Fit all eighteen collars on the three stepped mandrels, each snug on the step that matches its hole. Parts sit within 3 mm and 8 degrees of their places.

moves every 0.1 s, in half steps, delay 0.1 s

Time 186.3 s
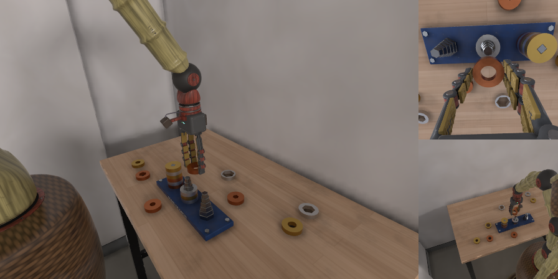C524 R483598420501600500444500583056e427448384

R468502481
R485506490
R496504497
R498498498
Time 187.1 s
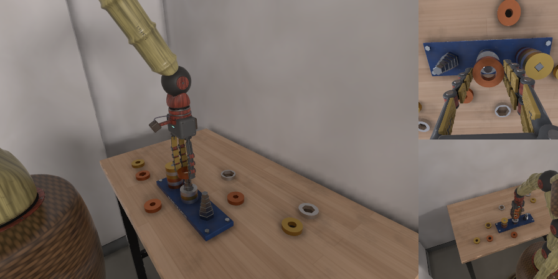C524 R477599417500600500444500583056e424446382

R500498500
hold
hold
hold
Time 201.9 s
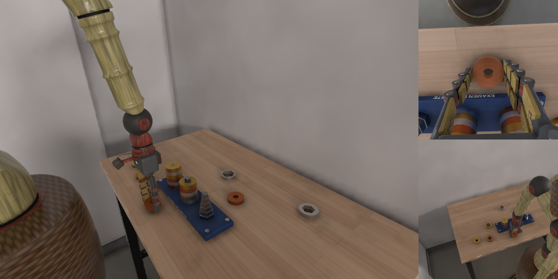C524 R447624413500600500444500583056e422455391

R538416503
R552418505
R566428505
R574438506
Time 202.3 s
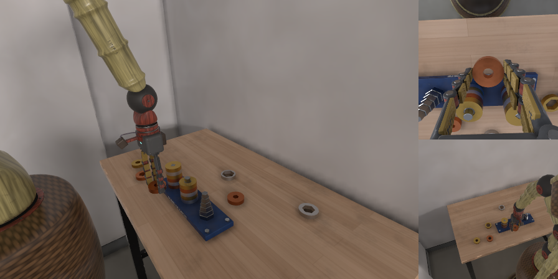C524 R452609414500600500444500583056e416445383

R578452507
R576466507
R562488505
R546504502
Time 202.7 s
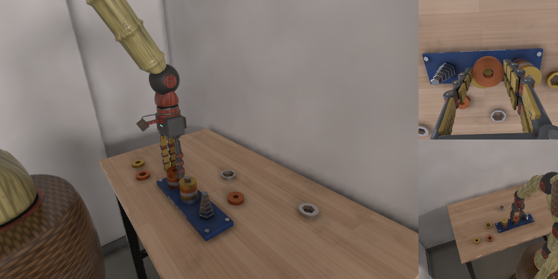C524 R471597416499600500444499583056e419444380

R524510501
R508506499
R498502498
hold
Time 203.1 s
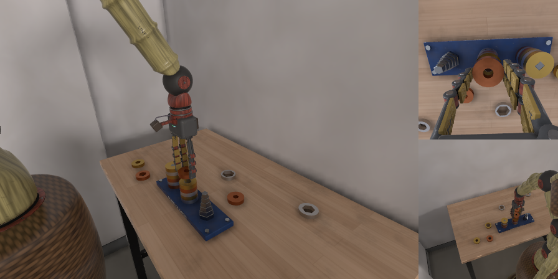C524 R478599417499600500444500583056e424446382

hold
hold
R498502500
R498508500
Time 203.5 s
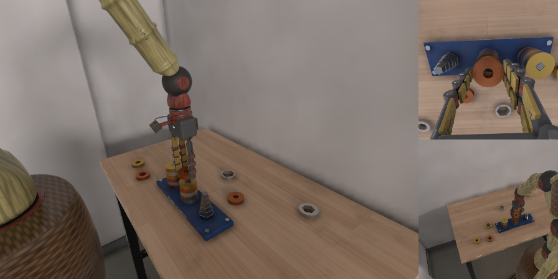C524 R477599416500600500444500583056e424447382

hold
R498498500
hold
hold
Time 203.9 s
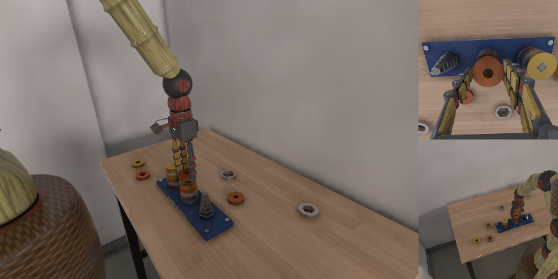C524 R477601417500600500444500583056e425447383

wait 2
R498500500
R496504499
R496508497
R498510498
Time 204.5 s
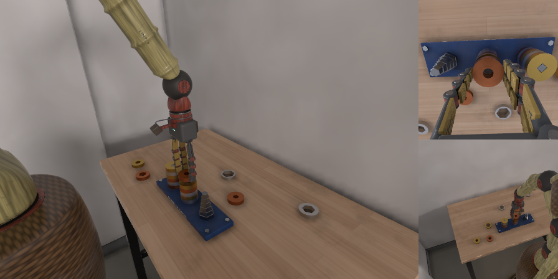C524 R477602417500600500444500583056e425448383

R498512498
R498508500
R498504500
hold
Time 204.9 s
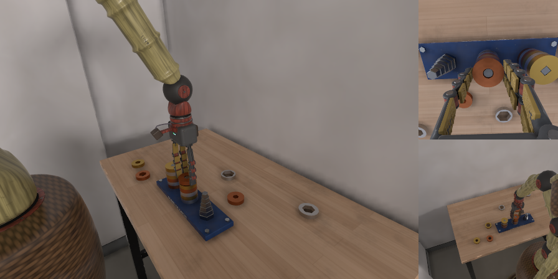C524 R477605417500600500444500583056e427450384

R498496498
R498496498
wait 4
R496496499
hold
hold
R496498499500500500510
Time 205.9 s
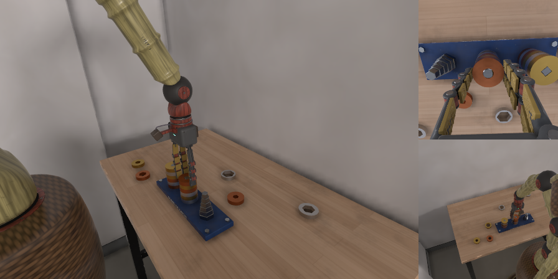C524 R477606417500600500444500583056e427450384

hold
hold
hold
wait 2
R498498498
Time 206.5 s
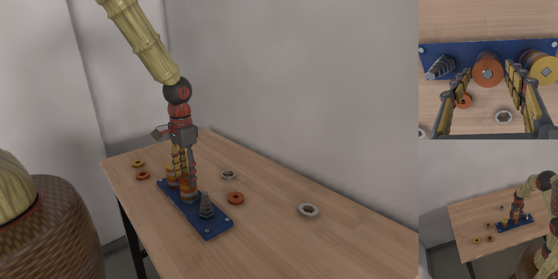C524 R477606417500600500444500583066e427450384

hold
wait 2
R502476502500500498509
R509458509
R526458528500506500500
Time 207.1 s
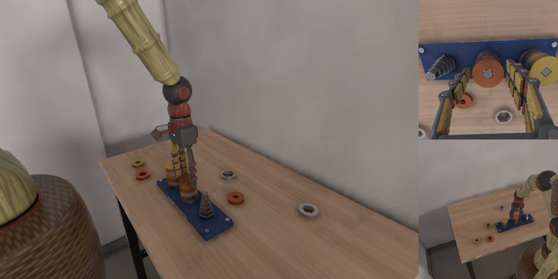C524 R477605417500600500444500583067e426449384

R544474547500512502500
R560496563500520502500
R565516568500524500500
R563530566500528498500
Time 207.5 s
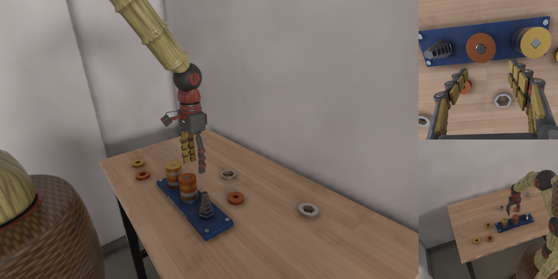C524 R486599426500600500451500587076e429451388

R562534561502532498500
R558538561502532498500
R556544558502530498500
R551548554500528498500
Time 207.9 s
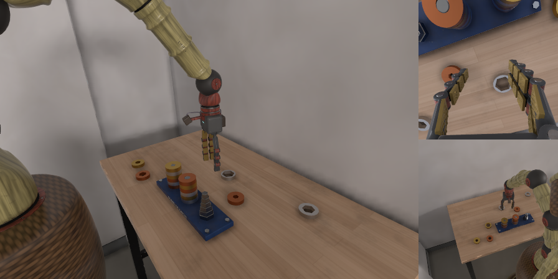C524 R500607441499600499472500596076e441462398

R548546549500524498500
R537538540502516498500
R525532526502510498500
R514520514503506496500
